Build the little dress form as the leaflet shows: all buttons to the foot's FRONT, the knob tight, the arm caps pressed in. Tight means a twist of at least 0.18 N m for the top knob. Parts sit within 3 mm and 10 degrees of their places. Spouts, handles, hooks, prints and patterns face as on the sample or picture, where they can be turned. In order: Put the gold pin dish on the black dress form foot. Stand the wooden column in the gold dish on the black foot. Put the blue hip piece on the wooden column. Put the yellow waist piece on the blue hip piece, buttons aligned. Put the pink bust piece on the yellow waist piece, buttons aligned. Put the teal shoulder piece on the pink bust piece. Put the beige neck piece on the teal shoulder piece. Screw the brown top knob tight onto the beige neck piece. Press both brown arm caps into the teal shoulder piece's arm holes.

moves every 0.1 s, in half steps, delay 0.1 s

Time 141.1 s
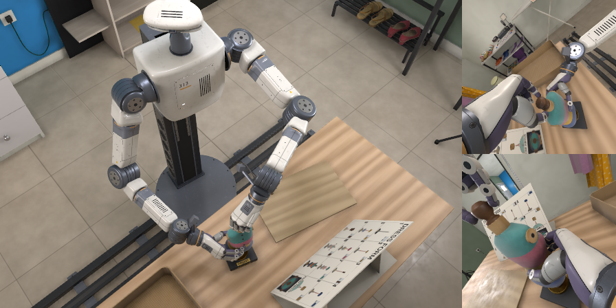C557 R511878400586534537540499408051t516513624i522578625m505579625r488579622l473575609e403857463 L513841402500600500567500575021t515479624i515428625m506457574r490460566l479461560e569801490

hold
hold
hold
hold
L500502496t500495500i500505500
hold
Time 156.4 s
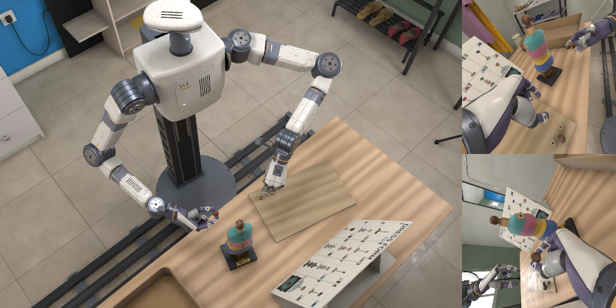C557 R488869422594482529534545418009t517531624i515564625m507546562r490543556l478541551e377853485 L540872455474597503511500599023t515480624i515427625m507457574r490460566l479461560e598798543

R479480430529520482500 L525548546500462507500
R483478428529520482500 L526548548500464507500
R485478424529520482500 L526550548500464507500
R488480425527520483500 L525550546499462506500
R494482431527520483500 L521552544499462506500
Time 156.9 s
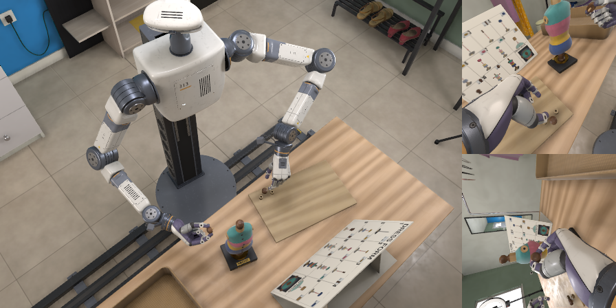C557 R483863402592462505529560426009t517531624i515564625m507546562r490543556l478541551e381854481 L546885467469595493477500597023t515480624i515427625m507457574r490460566l479461560e596809560

R509484447527520483500 L515554535497462507500
R525488468526518486500 L505554523497466507500
R538494493523516488500t500518494 L495552510498470504500e478544509
R535498506515510490500 L491538501499478503500
R520500509 L494518499
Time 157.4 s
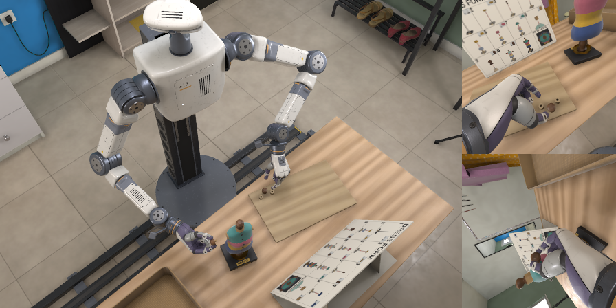C557 R489860394586452483527571436009t516531624i515564625m507546562r490543556l478541551e385856477 L547898472468593482451500587023t515480624i515427625m507457574r490460566l479461560e590819567

hold
hold
L499500498
L499502498
L495514496
L490526495499498498500
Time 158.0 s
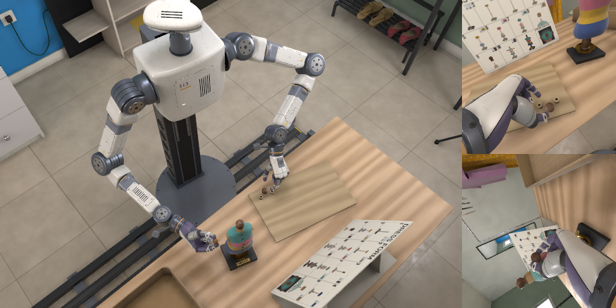C557 R490860394586452483527572436009t516531624i515564625m507546562r490543556l478541551e385856477 L547898471468593482450500587023t515480624i515427625m507457574r490460566l479461560e589820566

L487536494
L486540492
L489534493
L490526495
L495514496
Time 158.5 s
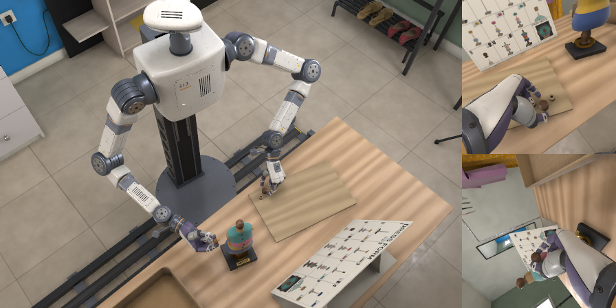C557 R490860394586452483527572436009t516531624i515564625m507546562r490543556l478541551e385856477 L544907470468593481450500586023t515480624i515427625m507457574r490460566l479461560e585827564

hold
hold
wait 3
L499500503
hold
L498500501
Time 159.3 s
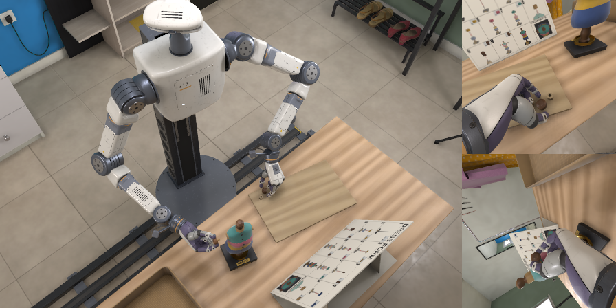C557 R490860394586452483527572436009t516531624i515564625m507546562r490543556l478541551e385856477 L543908470468593481450500586023t515480624i515427625m507457574r490460566l479461560e585828564

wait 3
Lt500494500i500504500
Rt499518494
Lt500494500i500504500
Lt500495500i500504500
Lt500495500i500504500
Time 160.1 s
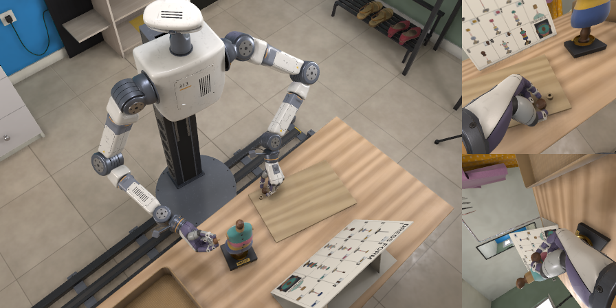C557 R490860394586452483527572436009t514531624i515564625m507546562r490543556l478541551e385856477 L543908469468593481450500586015t515474625i515431625m507457574r490460566l479461560e585828564

Lt500495500i500504500
Rt502518494 Lt500496500i500504500
Lt500497499i500503499
Lt501490497i501509497m500500497r500500498l500499498
Lt501484494i502516495r500500497l501500497
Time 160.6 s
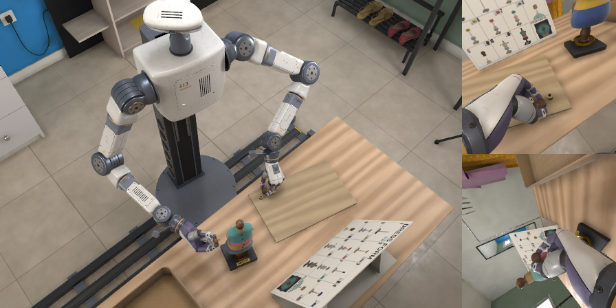C557 R490860394586452483527572436009t514531624i515564625m507546562r490543556l478541551e385856477 L543908469468593481450500586010t515470625i515434625m507457574r490460566l479461560e585828564

Lt502482494i503517495m500500497r500500497l501499497
Li503517495m500500497r500500497l501499497
Rt503519495 Lm500500497r500500497
Lm500500497r500500497l500500498
L500496500m500500497r500500497l500500498
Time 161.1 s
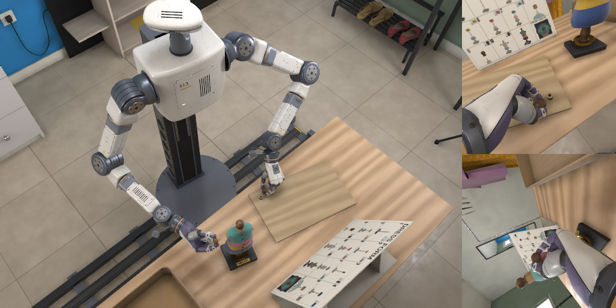C557 R490860394586452483527572436009t515530624i515564625m507546562r490543556l478541551e385856477 L543908469468593481450500586008t515468624i516435625m507456569r490460561l479460555e585828564

L500482500
L502464499499500503500m500500497r500499497l500499498
L502448489498500508500
L502440477494502516500m500500497l500499498e521466496
L502440463490502525500m500499498r499499499
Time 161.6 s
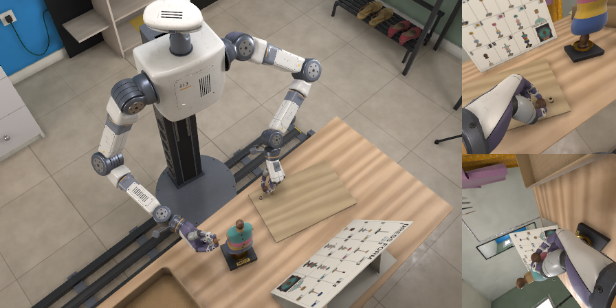C557 R490860394586452483527572436009t515530625i515564625m507546562r490543556l478541551e385856477 L543900468465591480450499586008t515468624i516435625m507456565r490459557l478459552e588823564

L504448455488500534500
L506452449488500536500
L506454449485500536500r500499499
L504456450485500536500
L503458453486500537500
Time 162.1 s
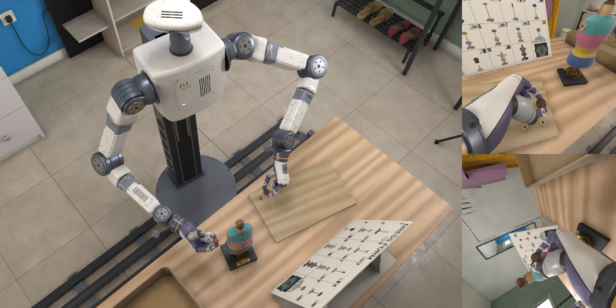C557 R490860394586452483527572436009t515530625i515564625m507546562r490543556l478541551e385856477 L543886456440574471451495587008t515468624i516435625m507455563r490458556l478459551e592818560

L504460450486500537500
L504462450486500537500
L504466450486500537500
L504468450485500536500
L501470450485500536500
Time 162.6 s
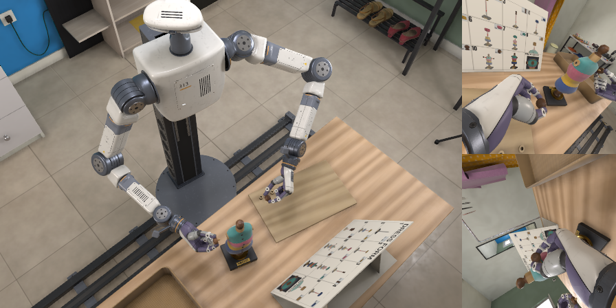C557 R490860394586452483527572436009t515530625i515564625m507546562r490543556l478541551e385856477 L543875442419546463454490588008t515468624i516435625m507455563r490458556l478459551e594813549

L501472450486498537500e492510458
L501474450486498537500e488518458
L499476451486500537500e484522456
Rt503519493i503482494 L499476451485500536500
L499480451486500535500
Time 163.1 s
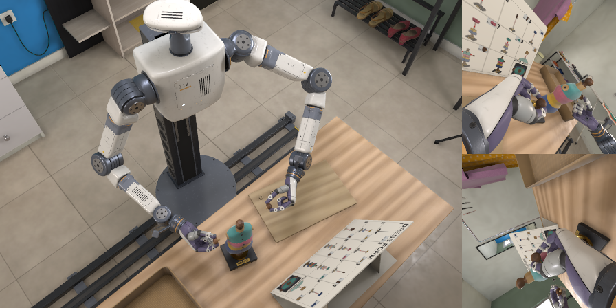C557 R490860394586452483527572436009t515530625i515564625m507546562r490543556l478541551e385856477 L543867429410511459458487590008t515468624i516435625m507455563r490458556l478459551e591817536

L499482451488500536500
L496482448486500537500
L485486450486498537500
L472488452486498535500
L460494464489500528500
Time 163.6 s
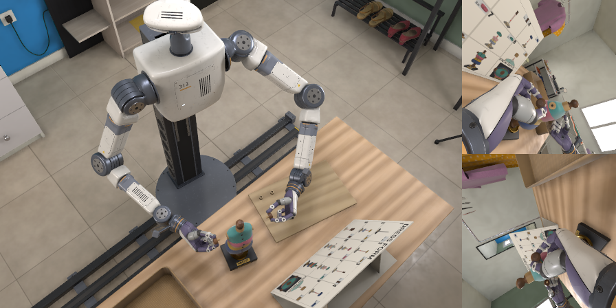C557 R490860394586452483527572436009t516531624i515564625m507546562r490543556l478541551e385856477 L541861416412477460462485591008t515468624i516435625m507455563r490458556l478459551e581826523

L460498474491500520500
L474502488496498509500
hold
hold
hold
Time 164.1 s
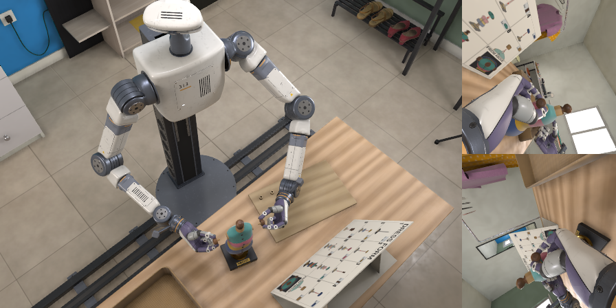C557 R490860394586452483527572436009t516531624i515564625m507546562r490543556l478541551e385856477 L535860411415464461464485592008t515468624i516435625m507455563r490458556l478459551e575830519

hold
R511502502498496504500 L490500495
R520502506497492507500 L481500493501500502500
R522500505499494506500 L479502492
R518500505 L483500492
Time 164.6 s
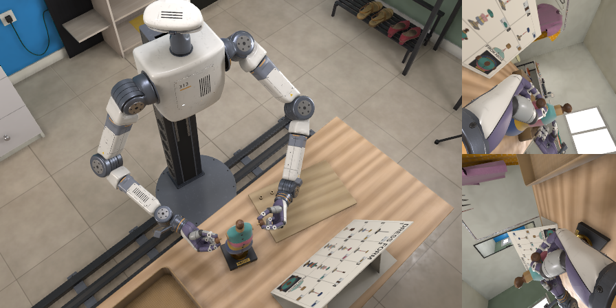C557 R492860395588454487528572436009t516531624i515564625m507546562r490543556l478541551e384855473 L532860410416464460464484592008t515468624i516435625m507455563r490458556l478459551e574831518

R513500506 L487500494
R510500505 L491500496
R510500505 L491500496
R509500504 L491500496
R508500502t501519494 L491500496
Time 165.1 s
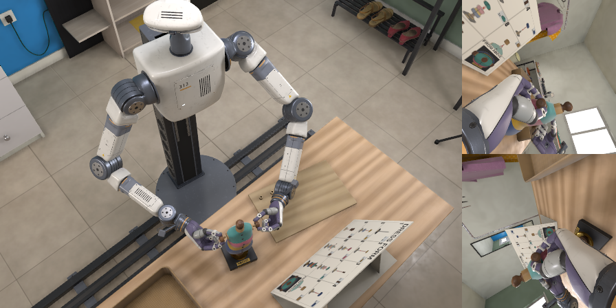C557 R496861397588455487527572436009t516531624i515564625m507546562r490543556l478541551e385855472 L529860409416464460464484592008t515468624i516435625m507455563r490458556l478459551e573832517

R507500503 L491500496
R508500505 L491500496
R509500504 L492500498
R507500503
hold
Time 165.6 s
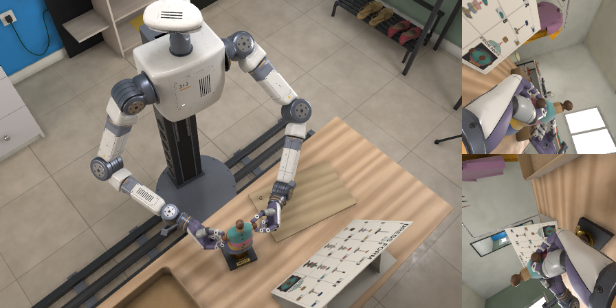C557 R498860397588455487527572436009t516530624i515564625m507546562r490543556l478541551e386855471 L527860408416464460464484592008t515468624i516435625m507455563r490458556l478459551e572833517

hold
hold
R504500502t502530488i505471488m500499501l500500501 L494500499t504473489i504528489
R509500504t505542478i509460478 L491500496t506460479i507539478
R512500504t505543477i508459476 L488500496498500501500t506460478i507540477
